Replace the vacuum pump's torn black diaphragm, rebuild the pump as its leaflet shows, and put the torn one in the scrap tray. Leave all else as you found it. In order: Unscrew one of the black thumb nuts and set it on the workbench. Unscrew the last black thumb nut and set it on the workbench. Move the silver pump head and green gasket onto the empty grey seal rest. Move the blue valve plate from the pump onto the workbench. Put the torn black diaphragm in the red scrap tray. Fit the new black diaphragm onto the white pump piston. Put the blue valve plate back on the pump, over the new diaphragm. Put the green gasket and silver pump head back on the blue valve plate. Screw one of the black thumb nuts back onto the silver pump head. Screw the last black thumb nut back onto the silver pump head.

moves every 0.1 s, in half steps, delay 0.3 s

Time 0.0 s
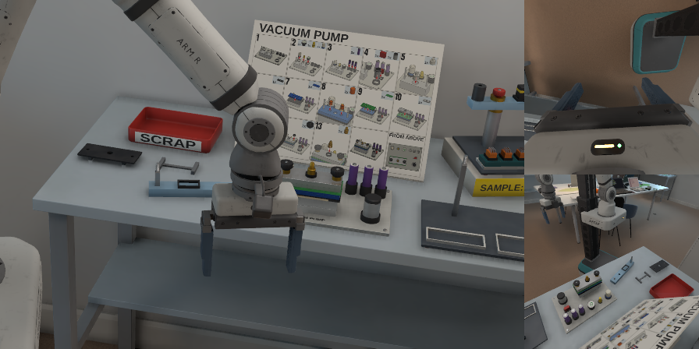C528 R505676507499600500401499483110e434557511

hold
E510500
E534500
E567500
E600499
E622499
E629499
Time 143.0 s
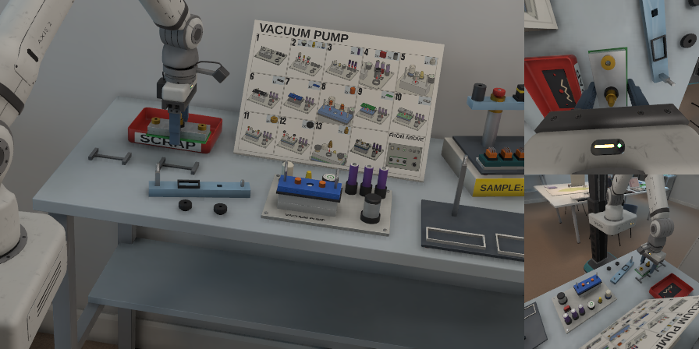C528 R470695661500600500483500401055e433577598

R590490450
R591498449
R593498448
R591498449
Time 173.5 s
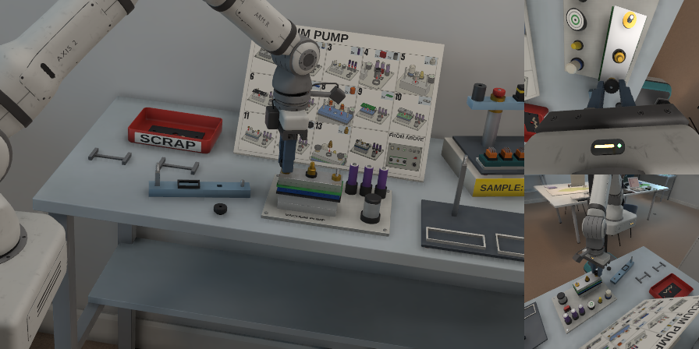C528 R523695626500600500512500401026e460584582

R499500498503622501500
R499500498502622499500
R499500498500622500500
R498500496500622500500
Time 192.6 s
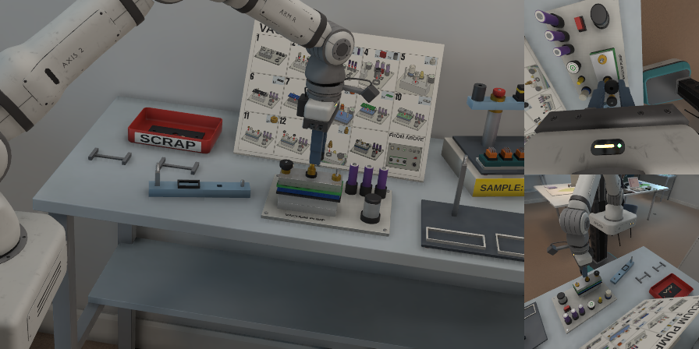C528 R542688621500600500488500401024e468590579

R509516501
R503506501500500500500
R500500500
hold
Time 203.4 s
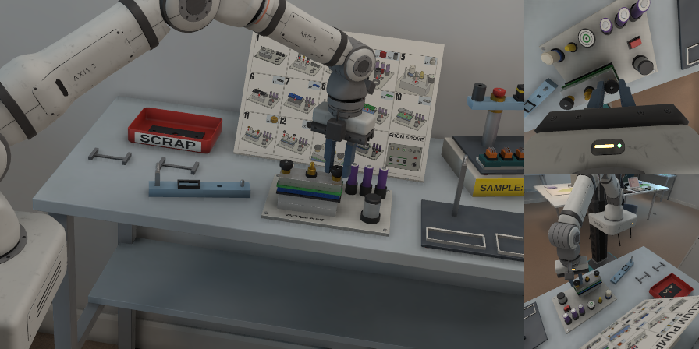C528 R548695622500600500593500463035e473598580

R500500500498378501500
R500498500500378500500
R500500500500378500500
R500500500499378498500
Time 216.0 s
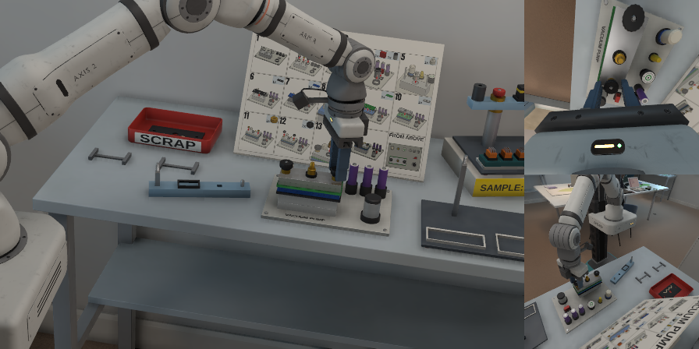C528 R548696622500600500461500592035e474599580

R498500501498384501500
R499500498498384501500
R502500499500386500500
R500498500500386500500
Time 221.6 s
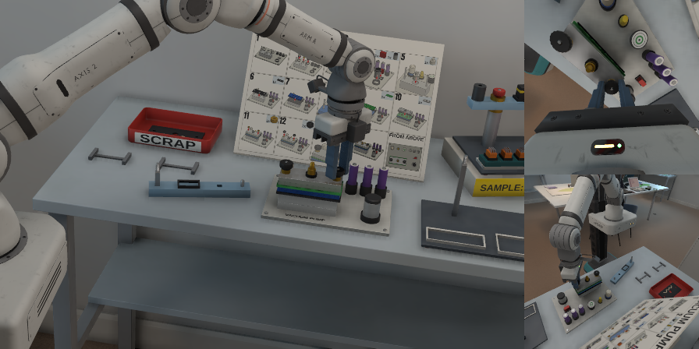C528 R548696622499600499579501561024e474599581

R500498500502516499500
R500498500501514497500
R500498500501514497500
R500498500502514499500
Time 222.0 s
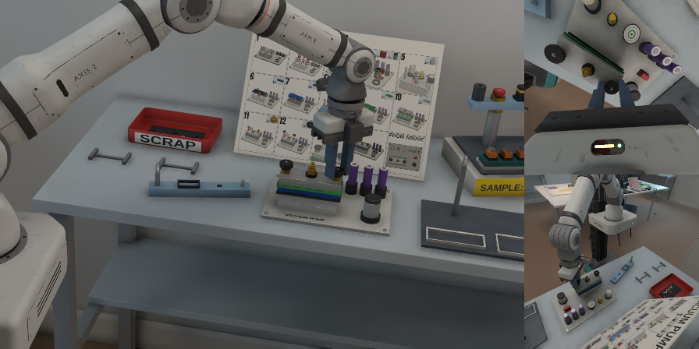C528 R548696622499600499588501547024e474599581

R500498500502514499500
R500498500502516499500
R500500500500500500500
hold
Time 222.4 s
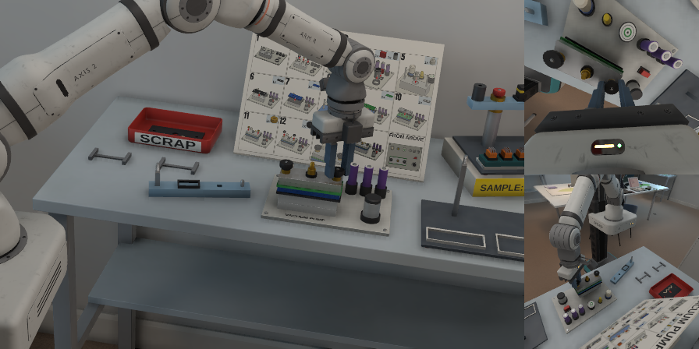C528 R548696622500600500592500540024e474599580

R500500500500494500500
hold
hold
R500500500500498500515
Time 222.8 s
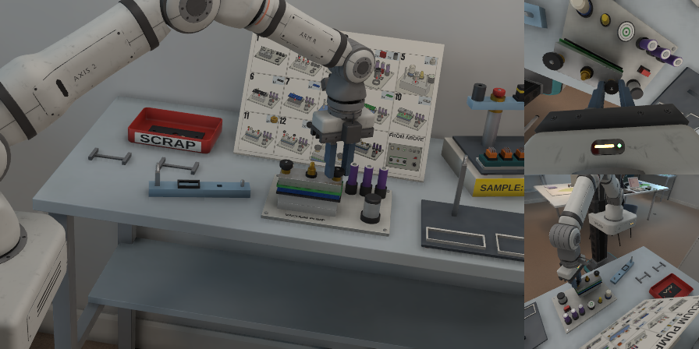C528 R548696622500600500592500539024e474599580

hold
hold
hold
hold
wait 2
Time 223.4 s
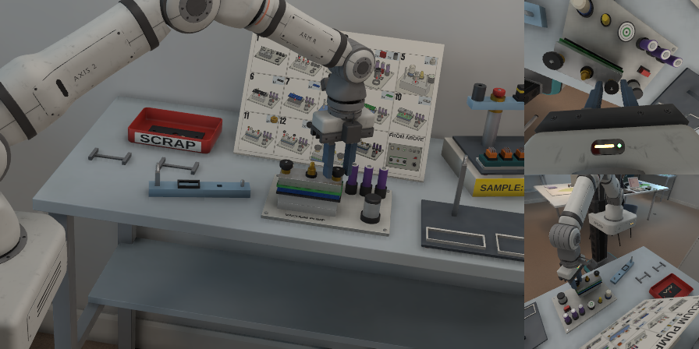C528 R548696622500600500592500540039e474599580

hold
R500478500
R497452499
R494426496
R488416492500500500540
R471418482500500500540
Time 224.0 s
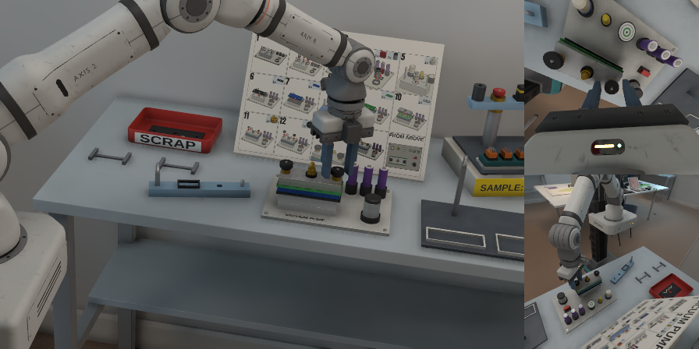C528 R548693622500600500592500540039e473597580

R451426471500500500539
R434442462
R427460459
R437478463
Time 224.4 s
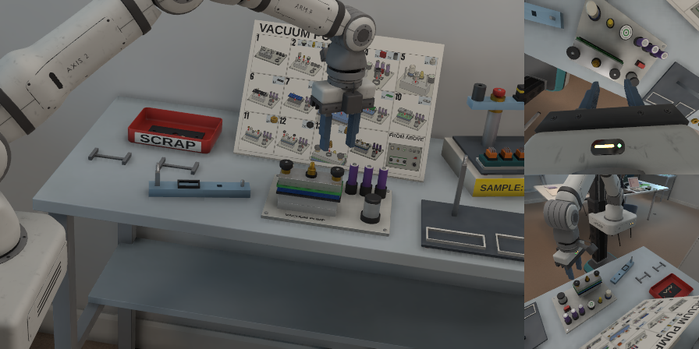C528 R545679620500600500592500540050e468589577

R454486474
R477494486
hold
hold
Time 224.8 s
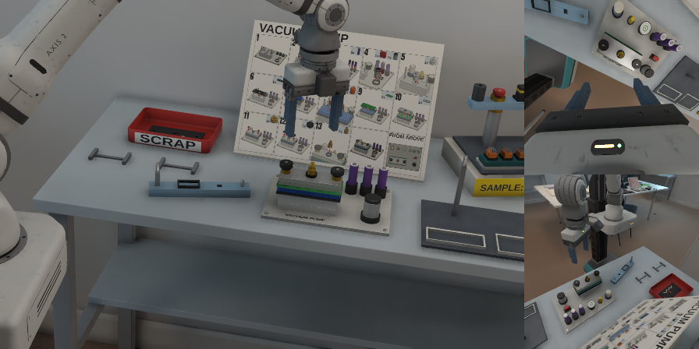C528 R530669612501600500592499540080e454572569

hold
hold
hold
hold
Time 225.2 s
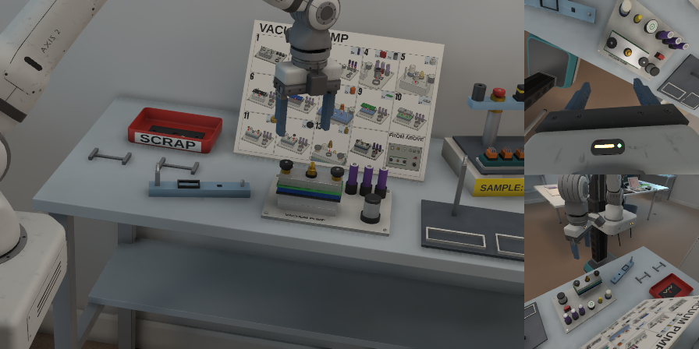C528 R528669611500600500592500540080e454572569

hold
hold
hold
hold
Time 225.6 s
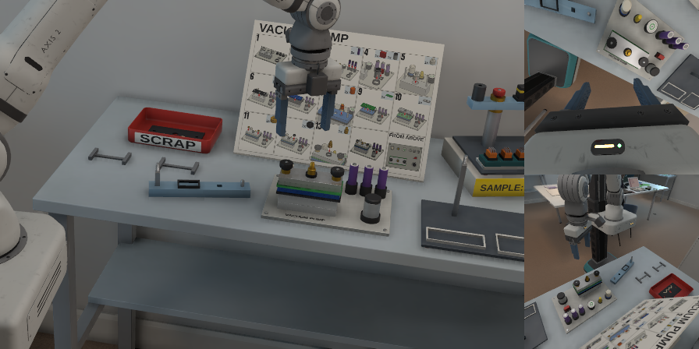C528 R528669611500600500592500540080e454572569

hold
hold
hold
hold
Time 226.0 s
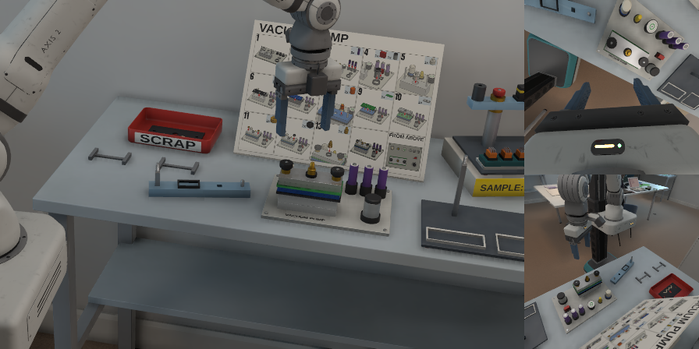C528 R528669611500600500592500540080e454572569

done
